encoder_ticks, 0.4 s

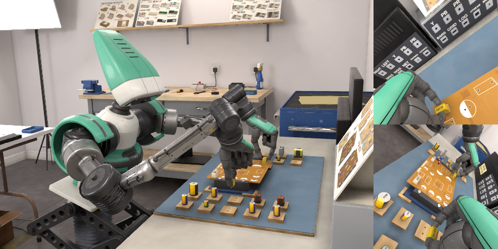R joints 94 44 -41 80 104 -103 -50, 578 -213 933, 0 3 -100, 1 100 3, 8, tips 15 30 124, 15 62 126, 6 44 66, -9 41 58, -21 40 52. L joints 99 31 -57 102 51 -101 58, 612 84 915, 1 0 -100, -100 -5 -1, 6, tips 15 -31 124, 16 -60 126, 6 -45 62, -10 -43 56, -22 -42 51. Torso joints 95. Base. Camera 834 -1153 1282, -37 91 -20, 93 37 -3
3118,2549,1586,2954,3235,875,1474,8,15,30,124,15,62,126,6,44,66,-9,41,58,-21,40,52,3178,2404,1396,3214,2624,897,2704,6,15,-31,124,16,-60,126,6,-45,62,-10,-43,56,-22,-42,51,95,0,0,2048

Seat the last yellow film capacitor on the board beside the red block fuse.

3129,2447,1540,3026,3195,956,1610,0,16,42,121,17,49,122,6,45,63,-10,41,56,-21,41,51,3165,2504,1455,3326,2685,863,2696,15,15,-26,124,15,-68,126,6,-44,69,-10,-40,63,-21,-39,56,96,0,0,2048
